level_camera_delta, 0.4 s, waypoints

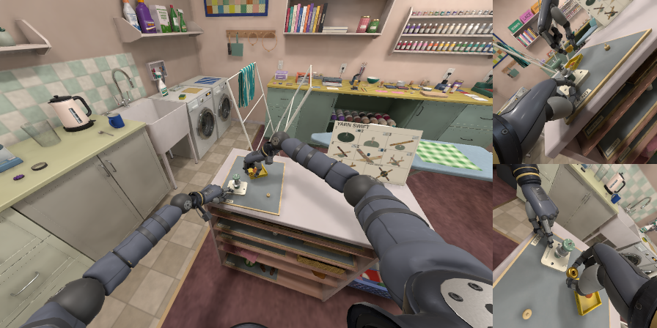R 26 530 560, 0 100 0, -94 0 33, 10, tips 15 30 124, 15 65 125, 7 44 63, -10 41 57, -22 41 52. L -114 624 476, 22 93 28, -57 36 -74, 0, tips 33 -78 95, 29 -112 120, 6 -40 64, -9 -37 59, -22 -37 54. Base. Head -17 40. Camera 628, 0 64 77, 100 0 0

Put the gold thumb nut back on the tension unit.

R468468496499469500490t501511497i502489497r499501499l501500500 L500515499499500501500t500499500i500503502m500500500r500500500l500499500 E501500
